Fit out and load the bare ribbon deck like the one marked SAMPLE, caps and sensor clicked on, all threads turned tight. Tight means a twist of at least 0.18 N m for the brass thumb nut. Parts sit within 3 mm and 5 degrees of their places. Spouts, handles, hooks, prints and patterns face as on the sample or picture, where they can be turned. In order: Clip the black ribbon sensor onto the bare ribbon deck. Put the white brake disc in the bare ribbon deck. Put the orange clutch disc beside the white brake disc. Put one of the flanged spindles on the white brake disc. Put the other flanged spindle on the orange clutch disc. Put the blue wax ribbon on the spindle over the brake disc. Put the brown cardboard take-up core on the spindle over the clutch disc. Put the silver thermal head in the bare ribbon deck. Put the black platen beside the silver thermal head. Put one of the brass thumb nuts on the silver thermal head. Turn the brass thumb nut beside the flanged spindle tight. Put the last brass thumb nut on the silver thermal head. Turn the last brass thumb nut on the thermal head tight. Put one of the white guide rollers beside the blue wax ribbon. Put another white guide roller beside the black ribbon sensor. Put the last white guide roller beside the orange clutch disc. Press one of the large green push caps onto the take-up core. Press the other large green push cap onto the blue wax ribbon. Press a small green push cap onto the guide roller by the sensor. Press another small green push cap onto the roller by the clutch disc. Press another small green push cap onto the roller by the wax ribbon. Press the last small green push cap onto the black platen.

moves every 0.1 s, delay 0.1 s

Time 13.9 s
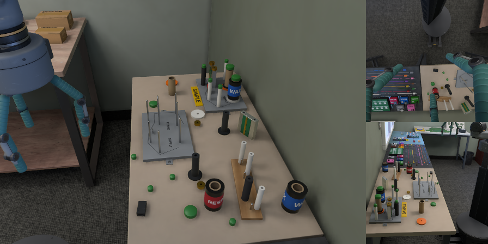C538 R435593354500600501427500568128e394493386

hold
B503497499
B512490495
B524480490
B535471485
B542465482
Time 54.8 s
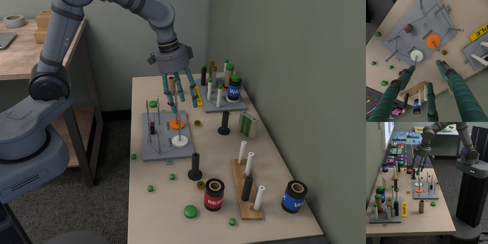C538 R502640448519598493488509599060e437543438

R511501446502500508500
R511501446503500507500
R511501445503500507500
R511501447502500507500
R509510457502500506500
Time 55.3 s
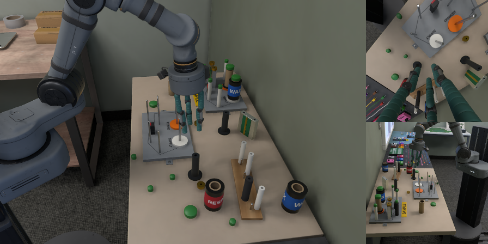C538 R507640419506600499488502599037e451544421

R506520470501500505500
R502523485
R501520496500500501500
R500512500
R500505500
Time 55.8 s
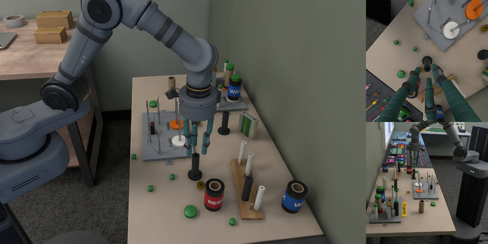C538 R510650408499600501487499599037e460548415

hold
hold
hold
hold
R500506501
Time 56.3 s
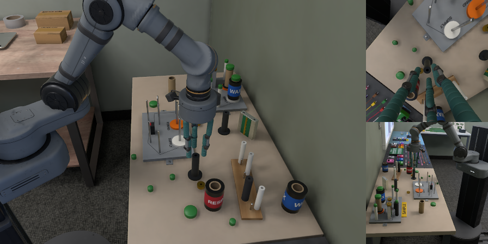C538 R510650408500600501487499599037e459548415

R501512501e503507504
R501517501499500500500e505508504
R500518501499500499492e505507502
R500516500
R500513499
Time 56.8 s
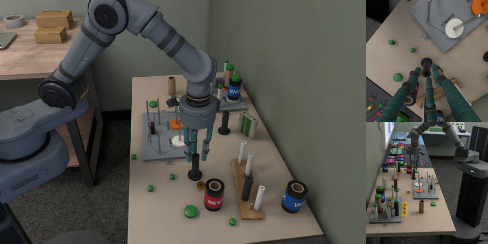C538 R510658408500600500488500599034e462552416

R500507500
hold
R500500500
R500500500500500500487
hold
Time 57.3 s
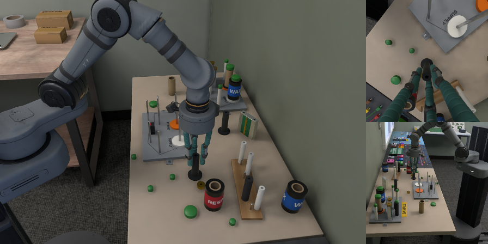C538 R510660408500600500488500599028e463552416

hold
hold
hold
hold
R500500500500500500490
hold
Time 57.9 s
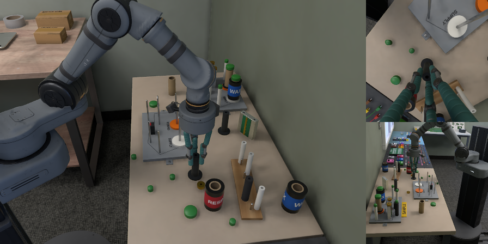C538 R510660408500600500487500599023e463553416

hold
hold
hold
R500493500
R500485500
R499471502
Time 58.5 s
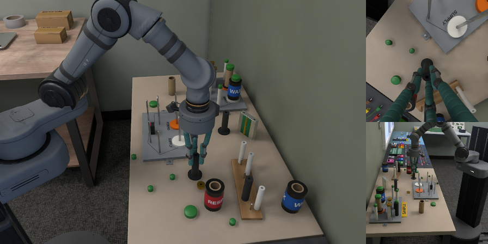C538 R510658408500600500488500599022e462551416

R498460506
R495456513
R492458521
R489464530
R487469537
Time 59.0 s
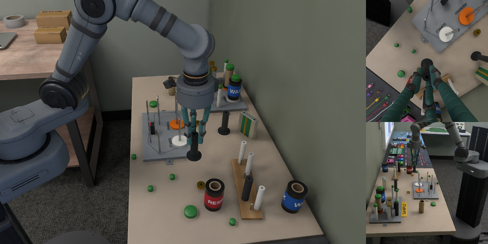C538 R508638415501600500487500599022e451544421

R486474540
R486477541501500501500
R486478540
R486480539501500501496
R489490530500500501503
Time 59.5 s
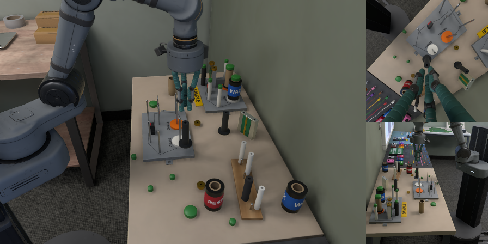C538 R500624436500600500487500599013e442541430

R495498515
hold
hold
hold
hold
